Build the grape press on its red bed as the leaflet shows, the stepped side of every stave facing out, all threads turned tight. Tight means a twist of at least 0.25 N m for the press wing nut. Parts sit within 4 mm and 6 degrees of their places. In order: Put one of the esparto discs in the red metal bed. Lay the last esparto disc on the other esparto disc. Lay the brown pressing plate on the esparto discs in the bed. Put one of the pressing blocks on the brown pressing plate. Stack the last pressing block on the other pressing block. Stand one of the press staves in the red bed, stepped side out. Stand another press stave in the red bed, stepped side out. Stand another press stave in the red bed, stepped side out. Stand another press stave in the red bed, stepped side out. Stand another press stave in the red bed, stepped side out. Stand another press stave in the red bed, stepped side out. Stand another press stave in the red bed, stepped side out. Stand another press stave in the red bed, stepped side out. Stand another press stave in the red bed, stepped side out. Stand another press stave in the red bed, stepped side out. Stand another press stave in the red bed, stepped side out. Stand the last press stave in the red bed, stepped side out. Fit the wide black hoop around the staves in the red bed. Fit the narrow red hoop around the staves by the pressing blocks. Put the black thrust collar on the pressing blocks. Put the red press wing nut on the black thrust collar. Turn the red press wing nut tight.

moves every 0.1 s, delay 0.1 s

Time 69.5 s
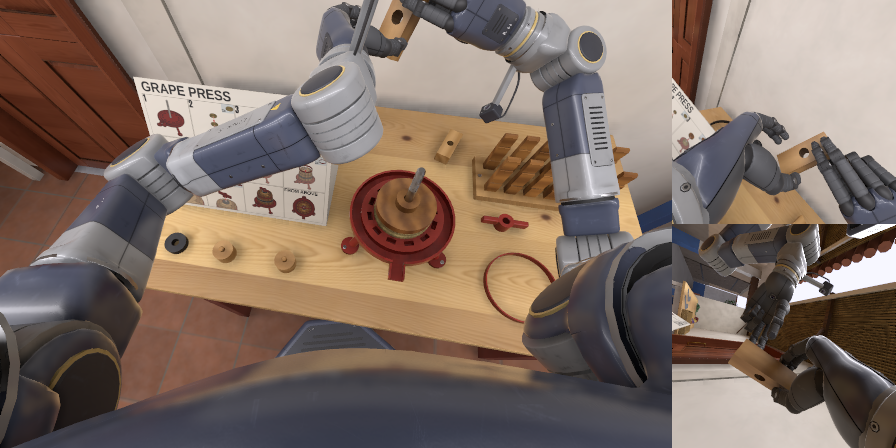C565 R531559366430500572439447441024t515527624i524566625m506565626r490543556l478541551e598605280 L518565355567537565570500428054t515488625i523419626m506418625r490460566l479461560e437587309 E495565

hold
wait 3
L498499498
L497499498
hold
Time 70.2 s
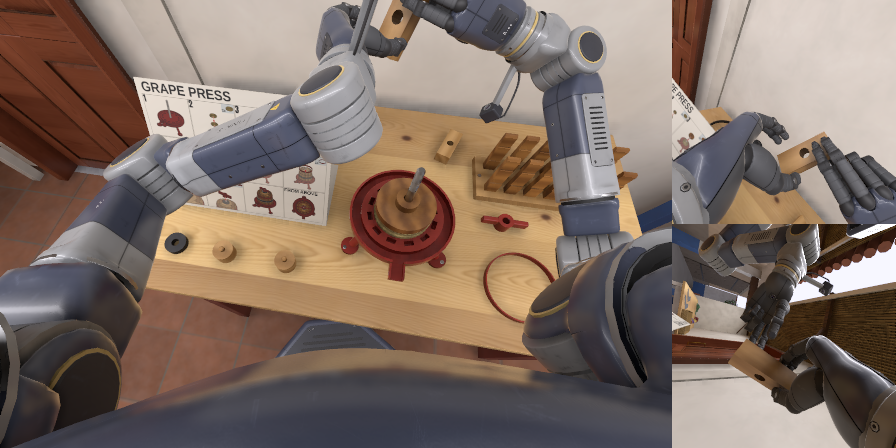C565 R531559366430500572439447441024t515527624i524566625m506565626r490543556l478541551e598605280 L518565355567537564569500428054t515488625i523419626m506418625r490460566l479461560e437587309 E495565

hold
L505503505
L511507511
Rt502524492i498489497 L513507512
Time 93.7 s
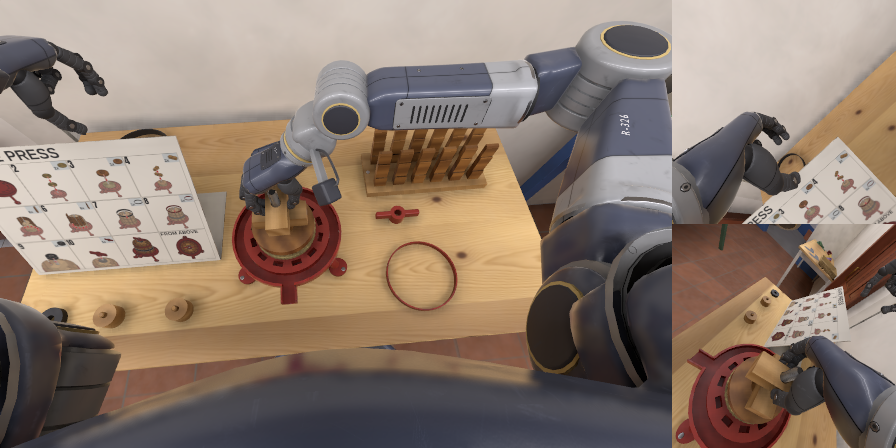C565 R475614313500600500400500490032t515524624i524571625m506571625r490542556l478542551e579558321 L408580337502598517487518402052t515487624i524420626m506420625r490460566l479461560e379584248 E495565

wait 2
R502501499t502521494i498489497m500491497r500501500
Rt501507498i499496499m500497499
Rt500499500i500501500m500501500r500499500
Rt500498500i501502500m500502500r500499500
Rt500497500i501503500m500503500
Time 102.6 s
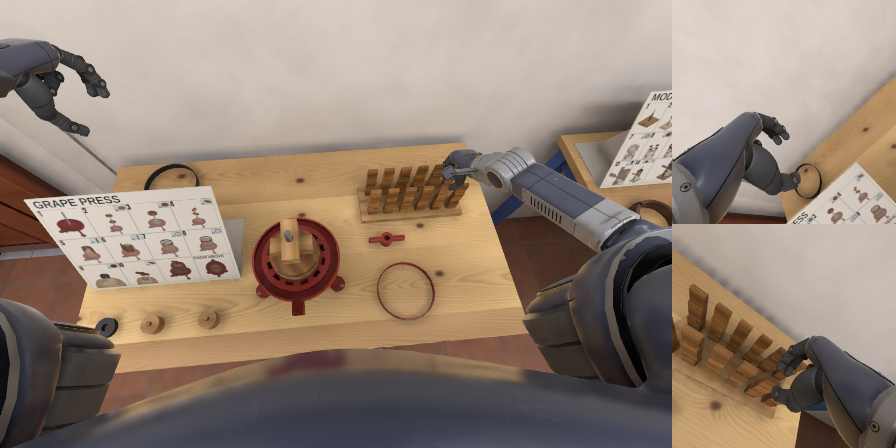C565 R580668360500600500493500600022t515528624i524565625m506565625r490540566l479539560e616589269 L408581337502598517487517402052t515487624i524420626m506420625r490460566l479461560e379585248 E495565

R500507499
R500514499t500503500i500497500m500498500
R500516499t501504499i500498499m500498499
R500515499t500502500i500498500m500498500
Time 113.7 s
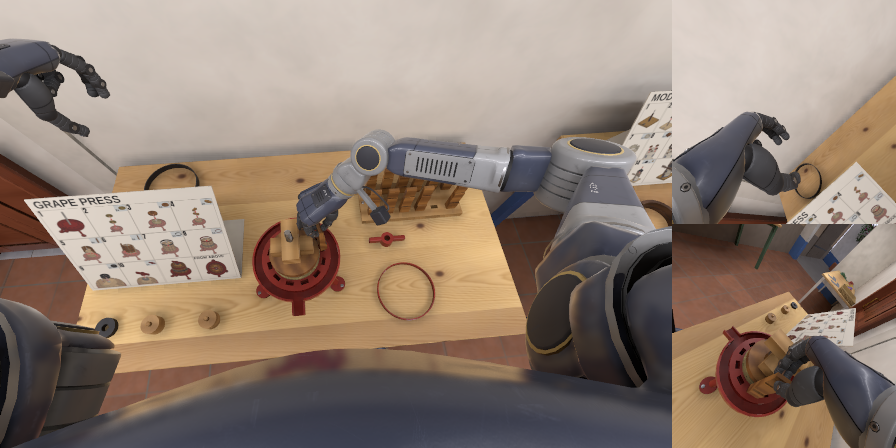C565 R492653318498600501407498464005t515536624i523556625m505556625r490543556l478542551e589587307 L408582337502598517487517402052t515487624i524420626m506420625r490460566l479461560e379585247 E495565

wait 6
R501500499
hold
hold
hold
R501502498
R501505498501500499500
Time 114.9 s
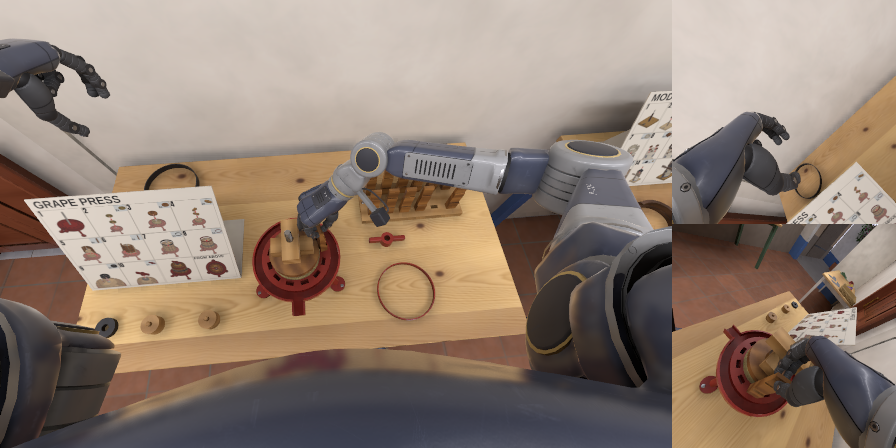C565 R492654318498600501407498464005t515536624i523556625m505556625r490543556l478542551e589587307 L408582337502598517487517402052t515487624i524420626m506420625r490460566l479461560e379585247 E495565

R501506499
R501506499t500515495i499493498m500492496
Rt500505499i500498500m500497499
Rt500499500i500501500m500501500
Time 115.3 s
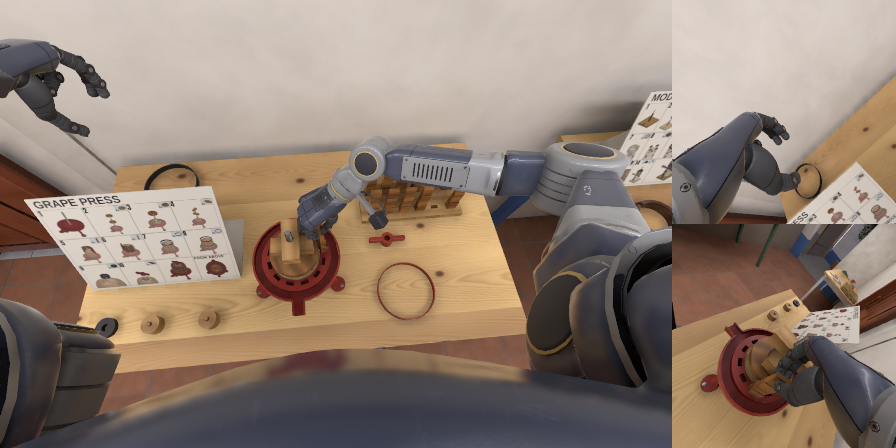C565 R492657318499600502407500464005t515536624i524556625m505556625r490543556l478542551e588588307 L408582337502598517487517402052t515487624i524420626m506420625r490460566l479461560e379585247 E495565

Rt500498500i500502500m500502500
R501501499t500497500i500503500m500503500
Rt500496500i500504500m500504500
Ri500504500m500505500r500498503l501498503
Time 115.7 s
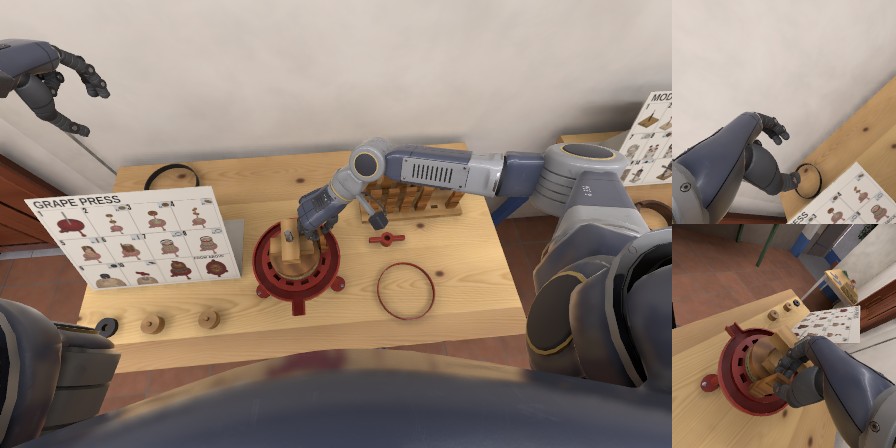C565 R492657318499600502407500464010t514533624i524559626m505558625r490543556l478542551e588589307 L408582337502598517487517402052t515487624i524420626m506420625r490460566l479461560e379585247 E495565

Rr500499503l500499503
Ri500502500m501502500r500498506l501498505
Rr500499504l500499503
R501496499
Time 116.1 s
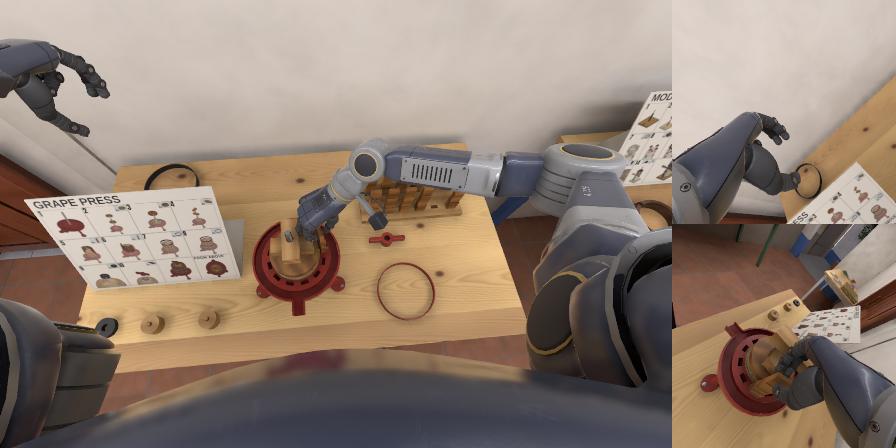C565 R492657318499600502407500464018t514530624i524563626m506563625r490542560l478540555e588589307 L408582337502598517487517402052t515487624i524420626m506420625r490460566l479461560e379585247 E495565

R501482499r500500502l500500502e502489505
R505470501500502500500m500501500r500500502e508482505
R521478508500510500500r500500502e523487492
R538494515500519500500t501499500i500501500r500500502l501500502e536494477
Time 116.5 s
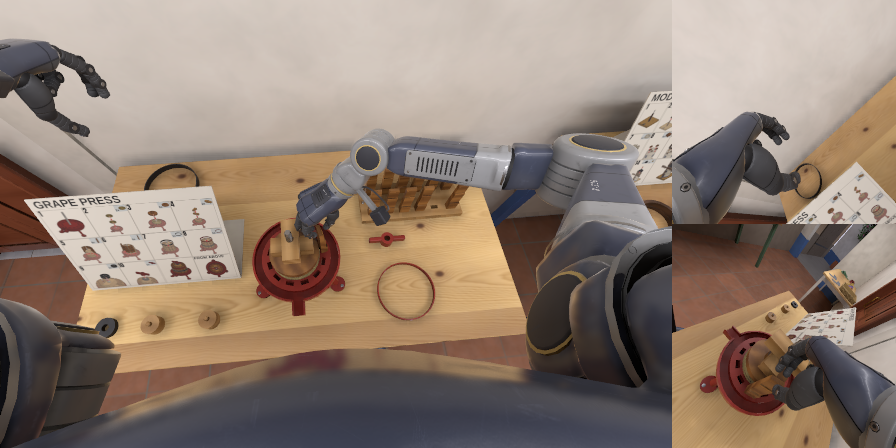C565 R493650318499600502406500465018t514530624i524563626m506563625r490541564l478539558e590584308 L408582337502598517487517402052t515487624i524420626m506420625r490460566l479461560e380585247 E495565

R547504519499524500500e539498468
R550508520499526500500e536499465
R549509520500526500500r500499501e531499464
R548509520500525500500t500499500i500501500m500501500e526499465
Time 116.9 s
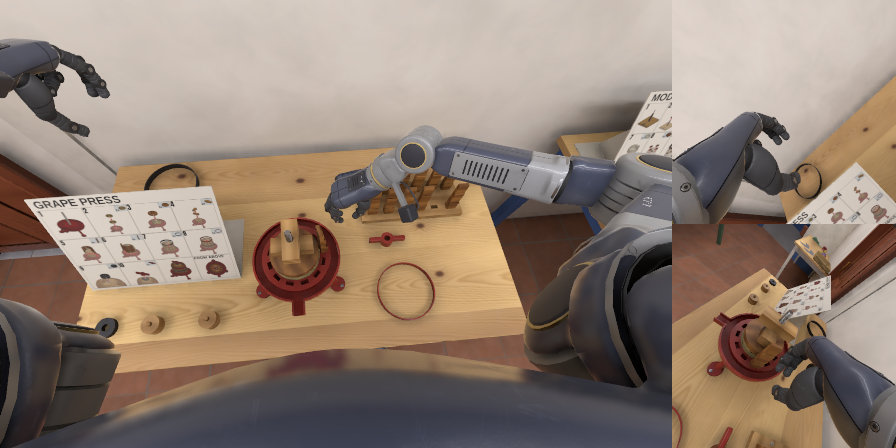C565 R511650326499600501400499499020t515529624i524564626m506564626r490541565l479539559e605583295 L408581337502598517487517402052t515487624i524420626m506420625r490460566l479461560e379585247 E495565

R548509520500525500500e522499466
R548509520500526499500e518500468
R548509520499526499500e514500472
R548509520500525500500e510500475
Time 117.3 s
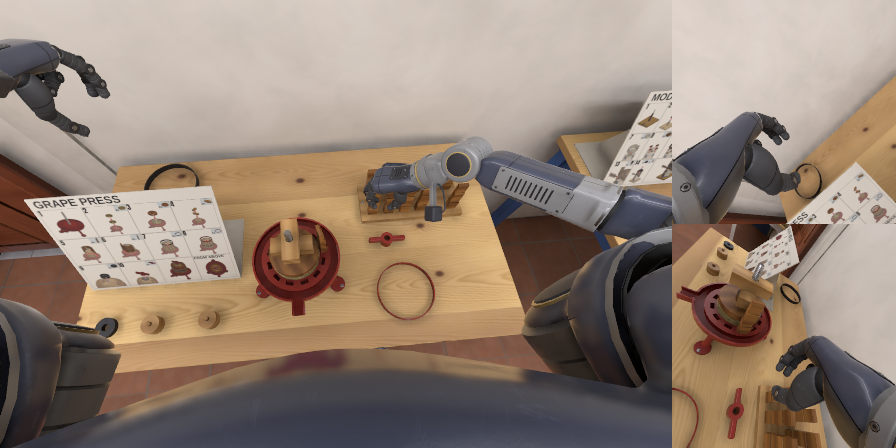C565 R533654335500600501407499538022t515529624i524565626m506565626r490540566l479539560e616582279 L408581337502598517487517402052t515487624i524420626m506420625r490460566l479461560e379585247 E495565

R549509521500525500500
R548509520500525500500
R548509520500526500500
R548508521500526500500e501505487
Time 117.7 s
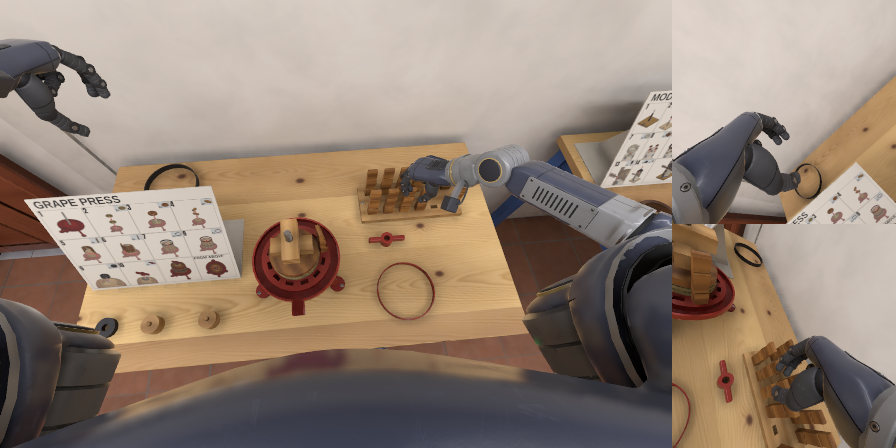C565 R554658344500600500429500570022t515529625i524565626m506565626r490540566l479539560e619584268 L408582337502598517487517402052t515487624i524420626m506420625r490460566l479461560e379585248 E495565

R548508520500525500500e500505491
R548508520500525499500e498508493
R548509520500526499500e496511496
R546509520500525500500e494512499
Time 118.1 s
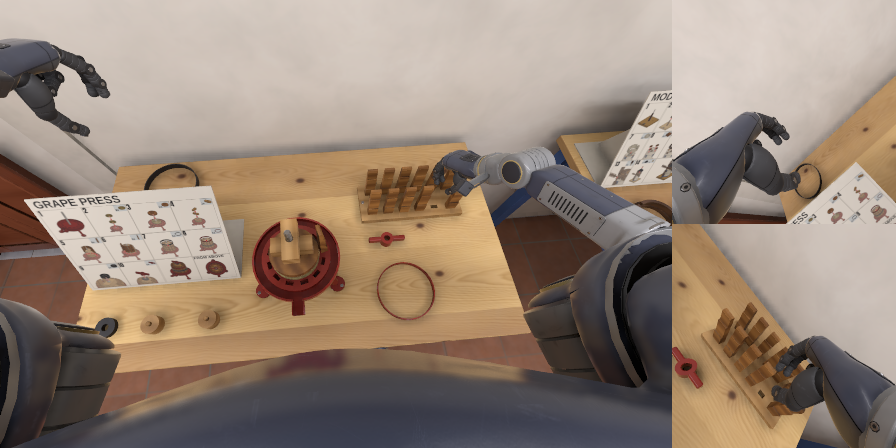C565 R576662354500600500461500592022t515529625i524565626m506565626r490540566l479539560e619586263 L408581337502598517487517402052t515487624i524420626m506420625r490460566l479461560e379585248 E495565

R536512515500519500500e493512502
R525514510501513499500e493511504
R512510505501507499500
hold
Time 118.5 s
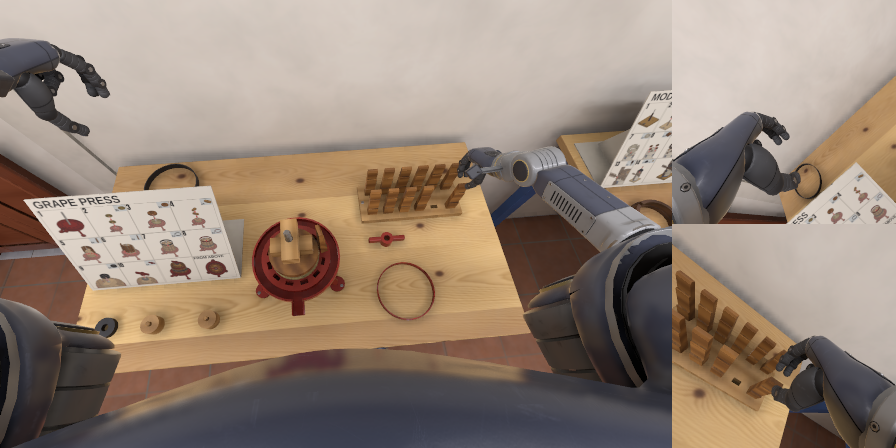C565 R592668361500600500490500600022t515529625i524565626m506565626r490540566l479539560e616591263 L408581337502598517487517402052t515487624i524420626m506420625r490460566l479461560e379585248 E495565

hold
hold
hold
hold
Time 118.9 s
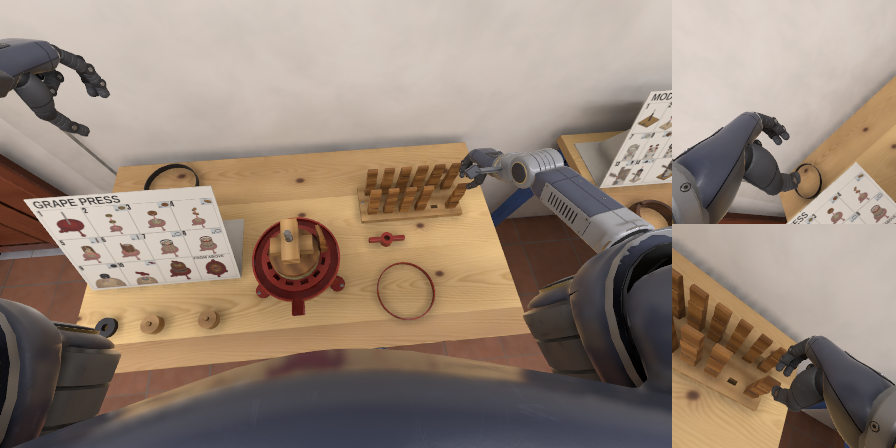C565 R593669361500600500492500600022t515529625i524565626m506565626r490540566l479539560e616592264 L408581337502598517487517402052t515487624i524420626m506420625r490460566l479461560e379585248 E495565

hold
hold
R499499499
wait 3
R500507499
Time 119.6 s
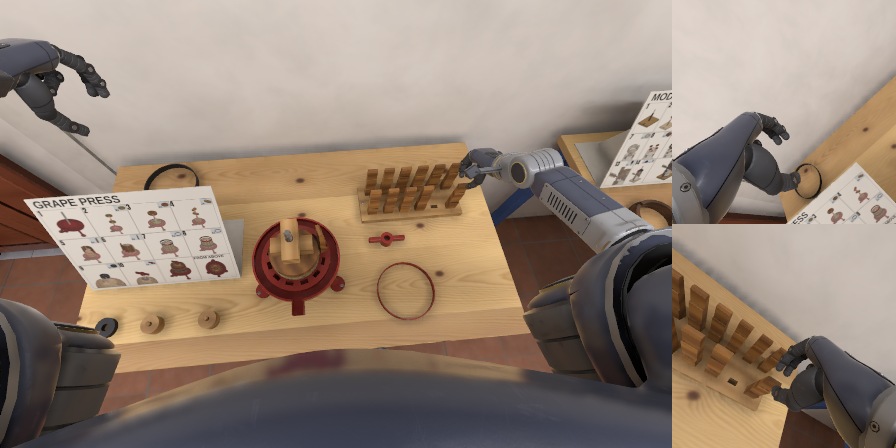C565 R593669361500600500492500600022t515529625i524565626m506565626r490540566l479539560e616592264 L408581337502598517487517402052t515487624i524420626m506420625r490460566l479461560e379585248 E495565

R500514499t500501500i500499500m500499500
R499516499t500506499i500497499m500497499r500500499
R499515499t500503500i500497500m500498500r500501500
R500509499t500506498i500497499m500497499r500500499l500500499
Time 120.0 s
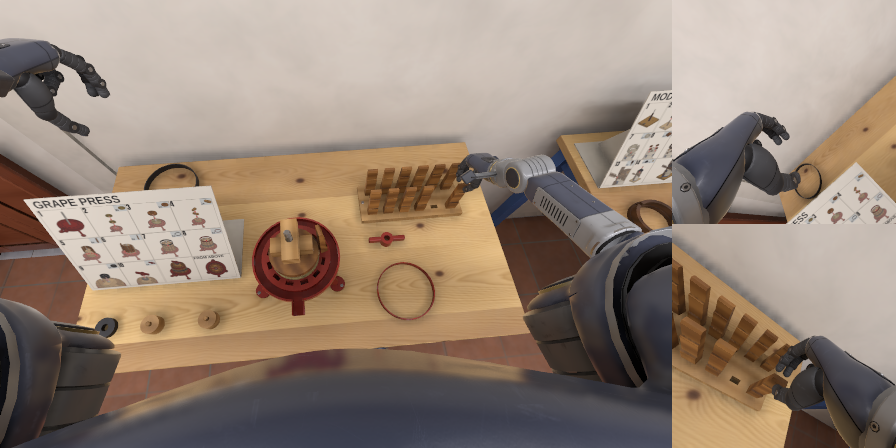C565 R592674361500600500492500600017t515532624i524563625m506563625r490540566l479539560e614594264 L408581337502598517487517402052t515487624i524420626m506420625r490460566l479461560e379585248 E495565

Rt500499500i500501500m500501500r500500501l500499500
Ri500501500m500500501
Rt500500501i500497501m500497501
Rt500503500m500495500
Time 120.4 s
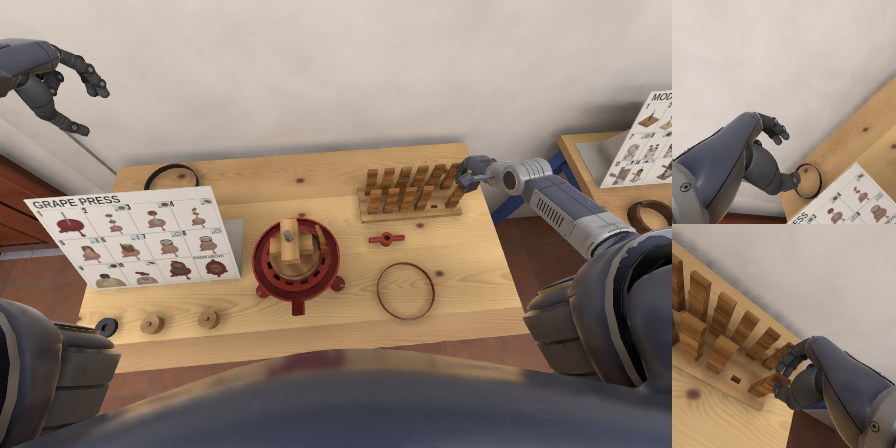C565 R592676361500600500492500600016t515532624i524563625m506563626r490540567l479539560e613595265 L408581337502598517487517402052t515487624i524420626m506420625r490460566l479461560e379585248 E495565

Rt500504500i500495500m500494499r500500499l500501500
Rt500504500i500493499m500494499
Rt500499501m500495500
Rt500503499i499498499m500499499
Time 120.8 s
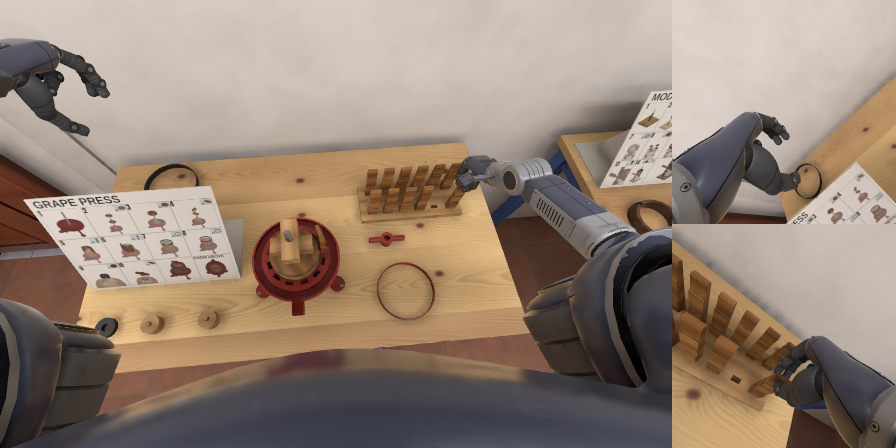C565 R592676361500600500492500600007t515534625i524557626m506556626r490540566l478539560e613595265 L408581337502598517487517402052t515487624i524420626m506420625r490460566l479461560e379585248 E495565

Rt501512496i499497499m500497498r500500498l501500498
Rt502520492i498494497m499494496r500500497
Rt502520493i498491497m499492496r500500497l501500497
Rt502519493i498490496m499491496r500500497
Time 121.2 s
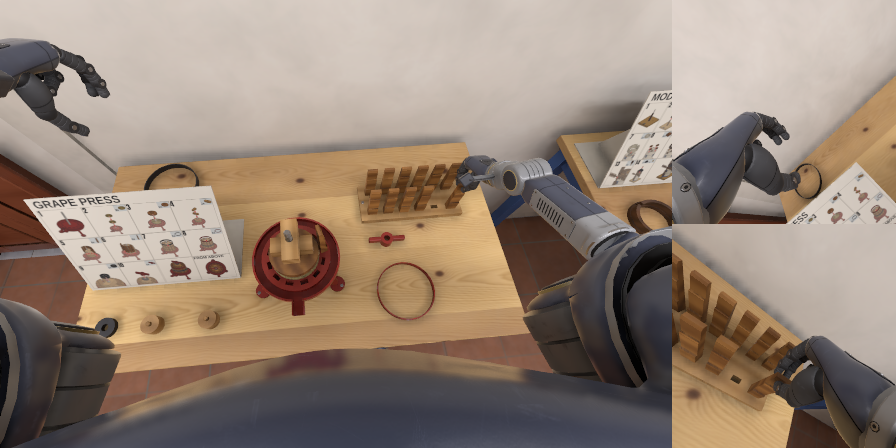C565 R592676361500600500492500600005t515536624i524557625m506556625r490540564l479539558e613595265 L408581337502598517487517402052t515487624i524420626m506420625r490460566l479461560e379585248 E495565

Rr500500497l500500498
Rr500500497l500500498
Rr500500497l500500498
R500497499
R500486499r500501498l500501498
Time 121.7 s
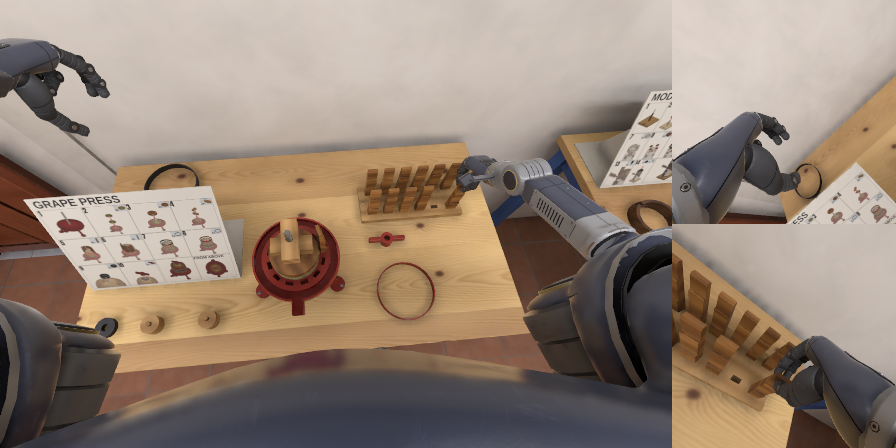C565 R592676361500600500492500600005t515536624i524556625m506556625r490540560l479540554e613595265 L408581337502598517487517402052t515487624i524420626m506420625r490460566l479461560e379585248 E495565

R500472499
R500462499e511483497
R500456499r499501498l500501498e512479498
R499452499e512477499
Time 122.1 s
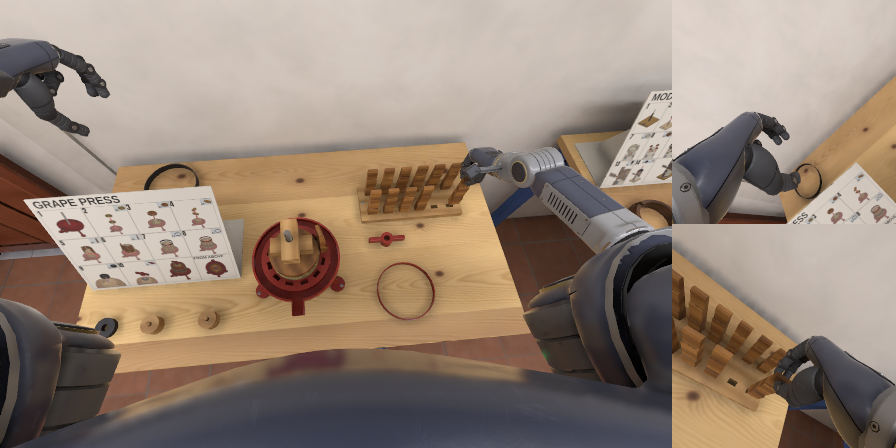C565 R592665361500600500492500600005t515536624i524556625m506556625r490541558l479541553e616591263 L408581337502598517487517402052t515487624i524420626m506420625r490460566l479461560e379585247 E495565

R497450498500499500500e512475500
R489453496500493500500r500502499
R478459493500485501500
R467472489500478501500
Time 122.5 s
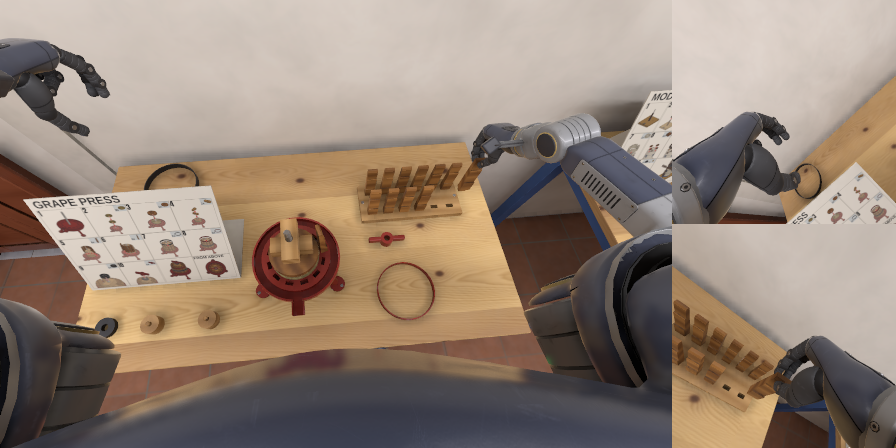C565 R590644360500600501488499599005t515536624i524556625m506556625r490542556l478541551e621580262 L408581337502598517487517402052t515487624i524420626m506420625r490460566l479461560e379585248 E495565

R460485487500473501500
R456496486500470501500
R456502486501470501500e496503513
R456504486501470501500
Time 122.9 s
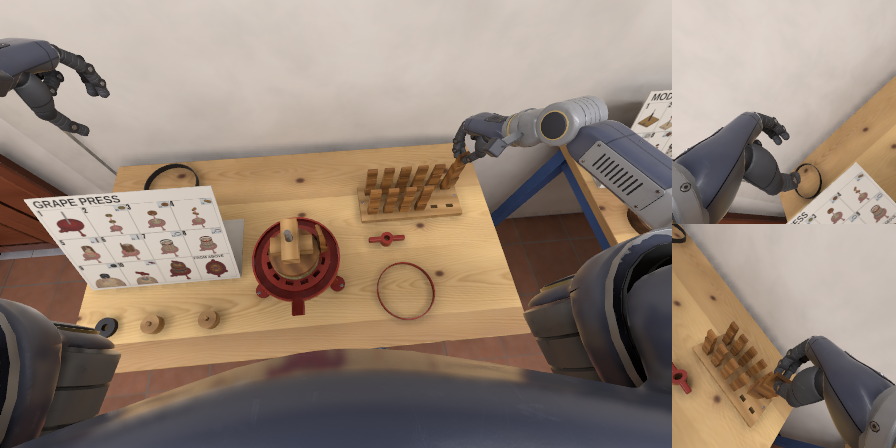C565 R574637356499600501451499587005t515536624i524556625m506556625r490543556l478541551e622577264 L408581337502598517487517402052t515487624i524420626m506420625r490460566l479461560e379585248 E495565

R456504486500470501500
R456504485500470501500
R457505485501471501500e488508525
R457504486501471501500e486506528
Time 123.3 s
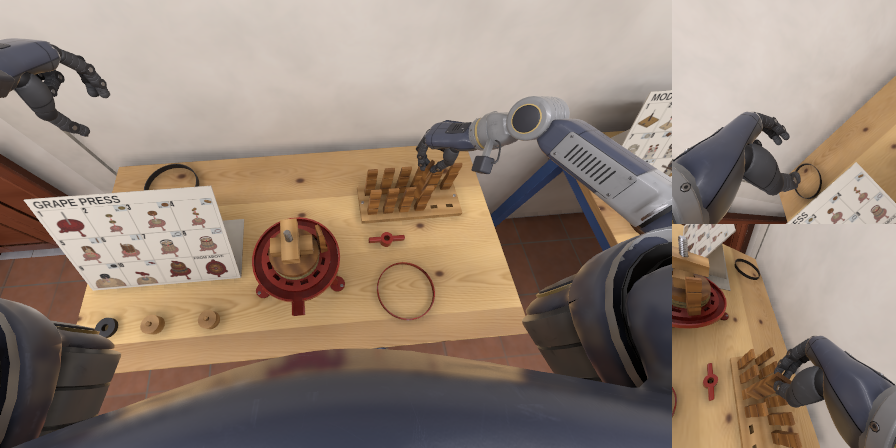C565 R554639350498600501417498556005t515536624i524556625m506556625r490543556l478541551e619580272 L408581337502598517487517402052t515487624i524420626m506420625r490460566l479461560e379585248 E495565

R457504486500470501500e483507531
R457504486500470501500e479507534
R456504486500471501500e476505535
R456504486500471501500e472504536
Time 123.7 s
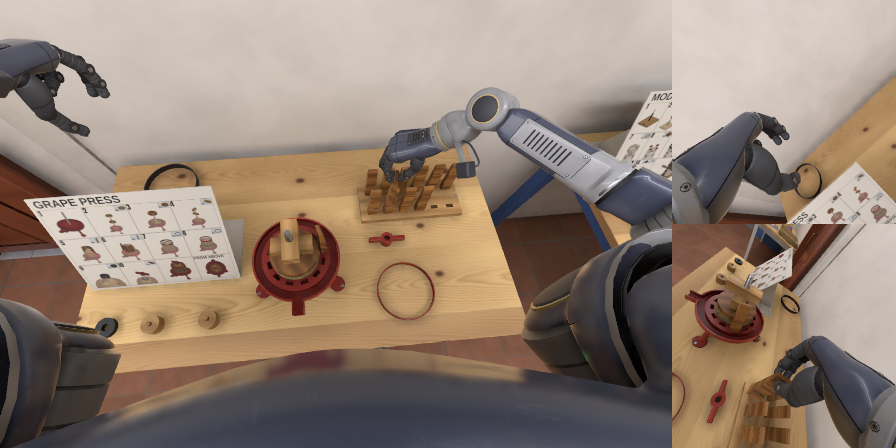C565 R534641344496600500401497514005t515536624i524556625m506556625r490543556l478541551e612583285 L408581337502598517487517402052t515487624i524420626m506420625r490460566l479461560e379585247 E495565

R457504486500470501500e467504536
R457504486500471501500e463503536
R457504486500471501500e459501535
R457504486500471501500e453500534
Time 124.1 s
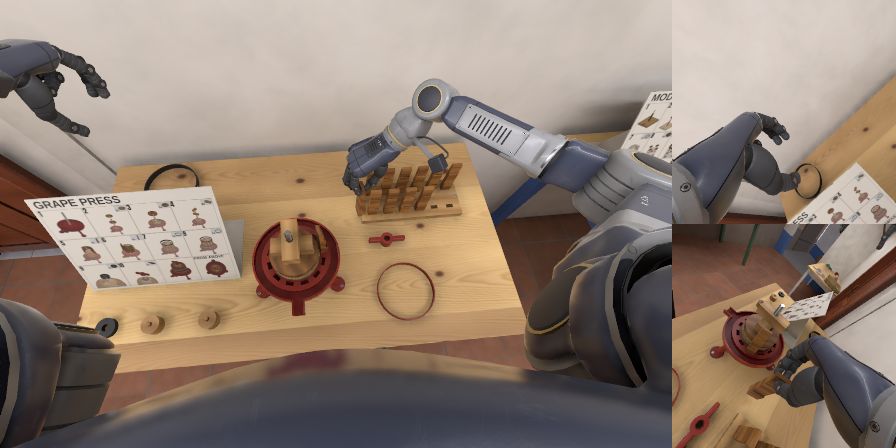C565 R515643339496600498405495469005t515536624i524556625m506556625r490543556l478541551e598584301 L408582337502598517487517402052t515487624i524420626m506420625r490460566l479461560e379585247 E495565

R457505486500471501500e449499530
R460507485500474501500e450500524
R464510483500479501500e455502516
R474512483500488501500e469505507
